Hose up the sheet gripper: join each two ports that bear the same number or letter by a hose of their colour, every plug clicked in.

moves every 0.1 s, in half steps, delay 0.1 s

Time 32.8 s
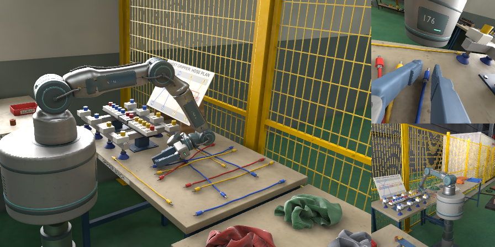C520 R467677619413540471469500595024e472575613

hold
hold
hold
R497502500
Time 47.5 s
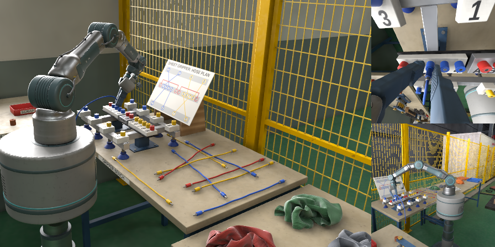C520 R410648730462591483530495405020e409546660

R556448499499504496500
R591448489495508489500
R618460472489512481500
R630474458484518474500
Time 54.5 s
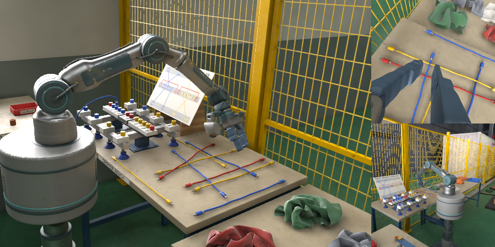C520 R563659619541581458428501431024e465551612

hold
R498498497
hold
hold
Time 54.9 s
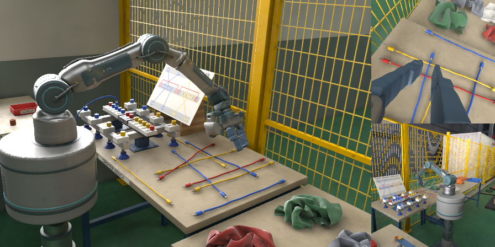C520 R563659618541581458428501431024e465551612

R497496500
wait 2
R517516468482504488500
R537534439461506474500
R556554428450502457500
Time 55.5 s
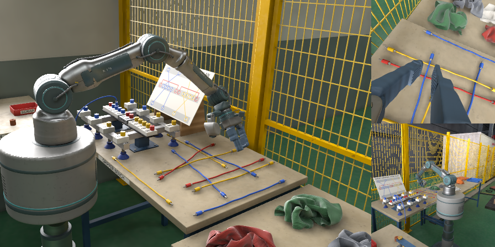C520 R564659616543578455427500431024e466552612

R563554440450496447500
R544558461462496458500
R519556482477498475500
R503542493
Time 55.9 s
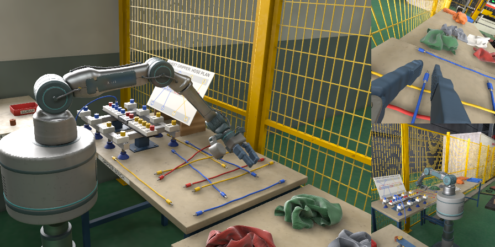C520 R575671604560547435427500432024e471577615

R498530497
R499516498499500498500
R497510500
hold
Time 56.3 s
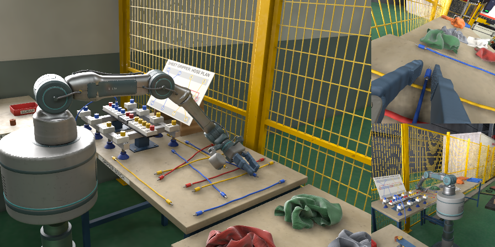C520 R576678604562541433427500432024e472587616

hold
hold
R499500498
R499502498
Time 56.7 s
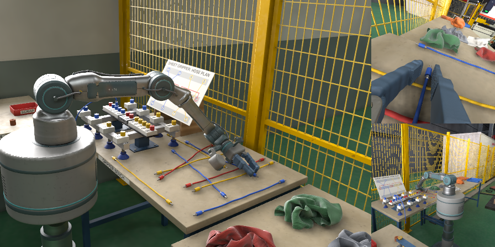C520 R575679604562541433427500432024e472588616

R497502500
hold
hold
R500500497
R504498495501502502495
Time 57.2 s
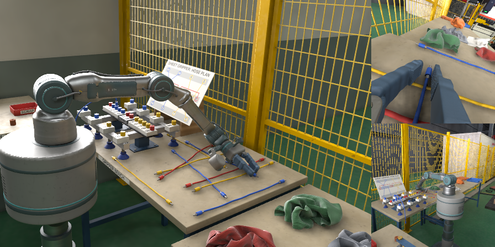C520 R576680604562540433427500432024e472589616

hold
R504498495
hold
R499498498500500500481
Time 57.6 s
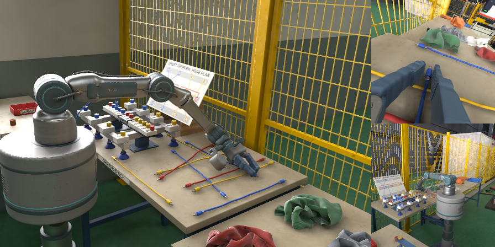C520 R576680603561541433426500433019e472590615

hold
hold
hold
R497496500
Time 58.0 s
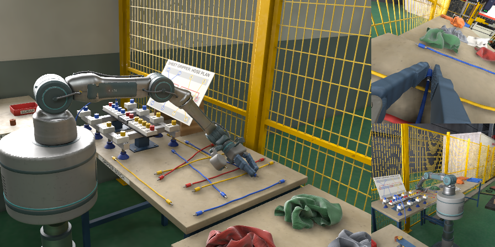C520 R577680603561541433426500433012e472590615

R497488500
R494476502
R492460506
R489452508
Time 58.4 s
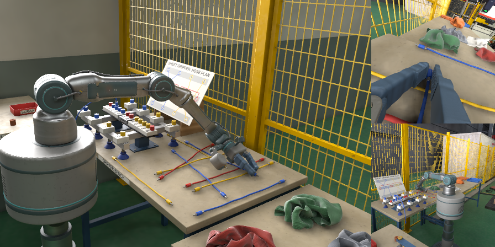C520 R577679603561541433426500433011e472588615

R492464506
R494482502
hold
hold
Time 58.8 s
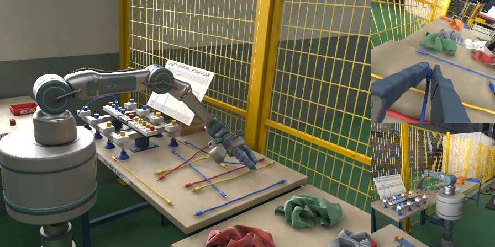C520 R575672605561541433426500433011e471582616

hold
R496456501
R494412502499500498500
R490372510496500495500
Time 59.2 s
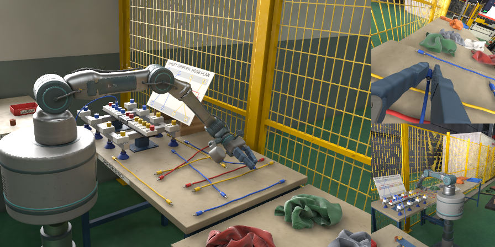C520 R575672605561541433426499433011e471580616

R484364512494502495500
R481358518493502493500
R480356520493500493500
R476356522491498491500
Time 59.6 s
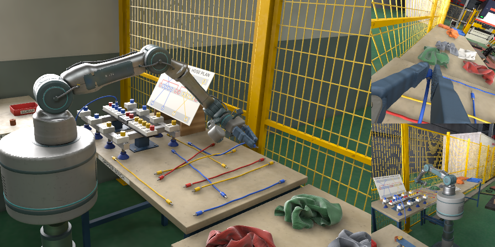C520 R573647607563538432426500432011e466559617

R475356520491498491500
R472358523491496491500
R470358524493496493500
R468360523493496493500
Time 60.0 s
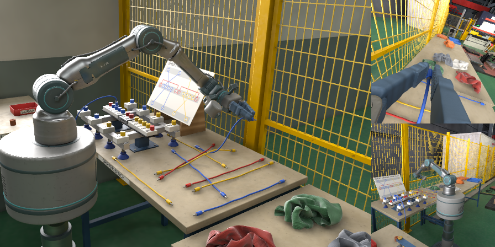C520 R568616612567530432428500430011e458541617

R463362524494496495500
R454366525496496498500
R443372524501496502500
R421390524510498510500
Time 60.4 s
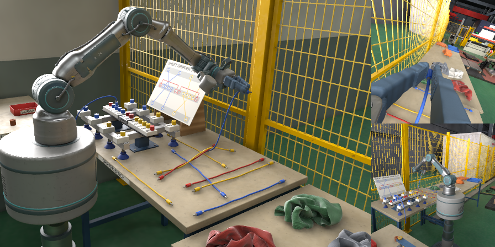C520 R561588617570525433431500428011e446524615

R400412525520502520500
R381436529531504529500
R369458530537504538500
R363472532540502542500
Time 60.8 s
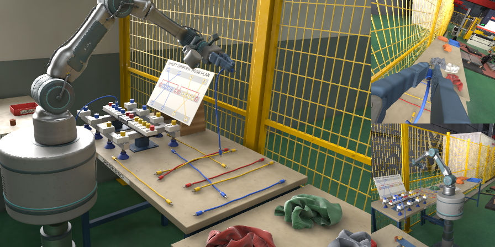C520 R543570622567540437432500427011e429508609

R360480534543502546500
R358482536545500546500
R358484538545496546500
R357482541543494546500
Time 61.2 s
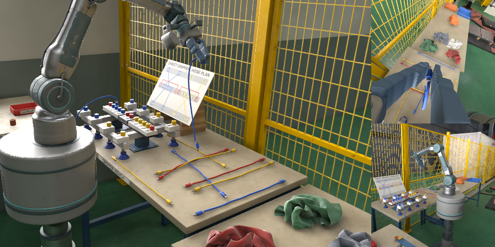C520 R515565629550572453431500427011e411496599

R357480541541492547500
R358478543538488546500
R358476543538484546500
R356474542535480546500
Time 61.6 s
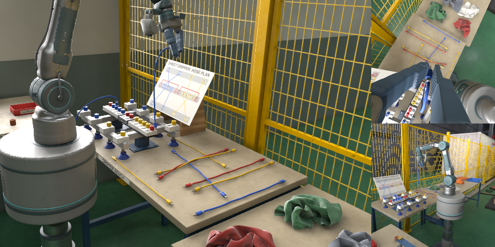C520 R486561637527594478436500423011e398490588

R354474541531476547500
R356472539528472546500
R356472539524470544500
R356472539519466543500
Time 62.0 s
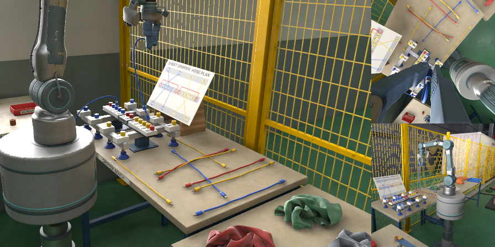C520 R458556645499600500449500414011e388488580

R357476541515462541500
R362484548511458532500
R368492556509456523500
R371498563505454514500
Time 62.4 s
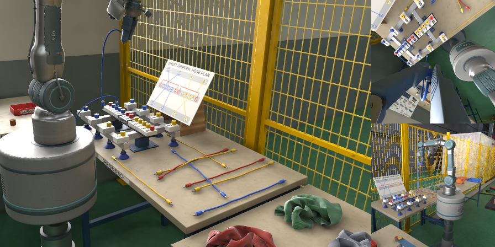C520 R433552651476597507469499405011e384487577

R374504568503454508500
R377510572501454502500
R380514574502456499500
R383516574500458497500
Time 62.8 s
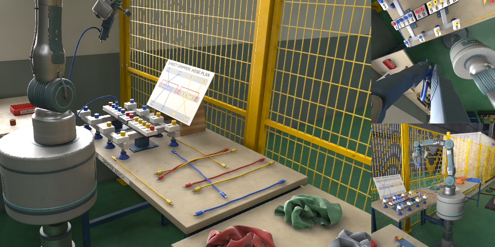C520 R407552664468595499501500400011e384487581

R386518574502460496500
R397518566501466494500
R414516555501472494500
R449508532502484499500
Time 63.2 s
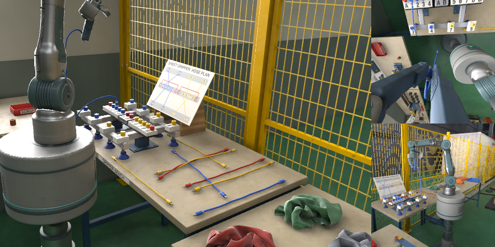C520 R381556680474596489533498406011e383489593

hold
R499498498501500502500
hold
hold
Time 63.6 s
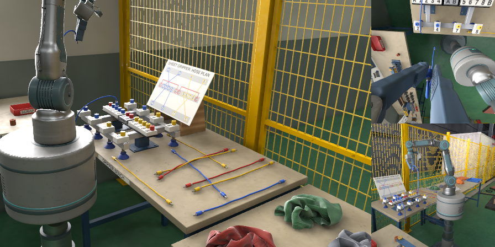C520 R375557684476596488540499408011e382490597

hold
hold
hold
R499538496496500505500
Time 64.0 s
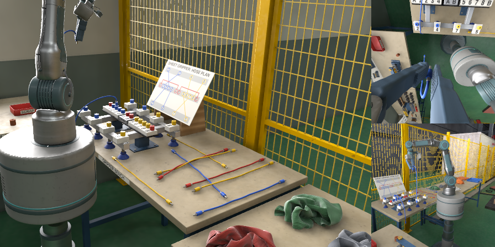C520 R375557684476596488540498408011e382490598

R500584497491500509500
R503622498487502512500
R504632499488502514500
R511636502488502514500
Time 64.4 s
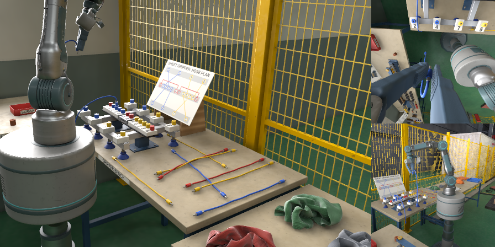C520 R375568684472595484540496408011e383492603

R519634509491502514500
R535628522493502510500
R552620534496502508500
R572604549503502500500
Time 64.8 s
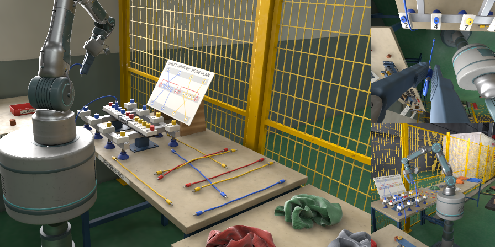C520 R379599687462589475539491408011e389499619

R588588560506500495500
R599574566509500489500
R603568569509498489500
R603568569509498491500
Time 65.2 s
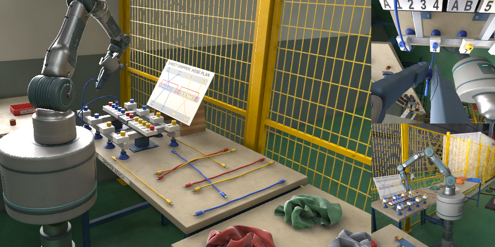C520 R396619699463590477539492408011e398511635

R601568565506498495500
R584564555
R564558541503500500500
R539546524
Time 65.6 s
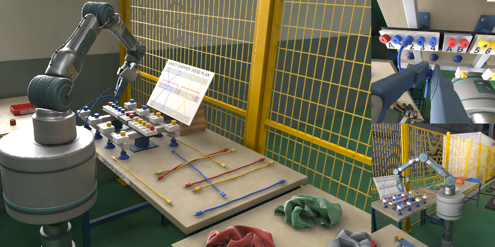C520 R413632711465591479540494408011e409527648

R520536510
R507516503
R502504499
hold
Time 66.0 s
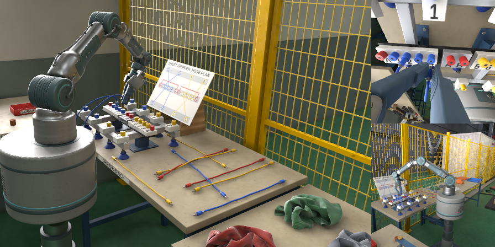C520 R421642716465591480540495408011e413535652

hold
hold
hold
hold
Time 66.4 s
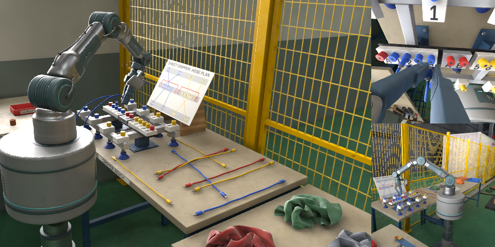C520 R421642716465592480540495408011e413534652

R500496497
hold
hold
hold
R500508497
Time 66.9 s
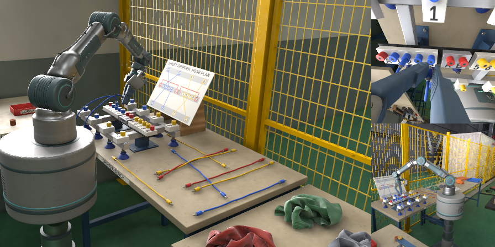C520 R421642716465592480540495408011e413535652

R502518496
R502520496
R500512497
R499508498
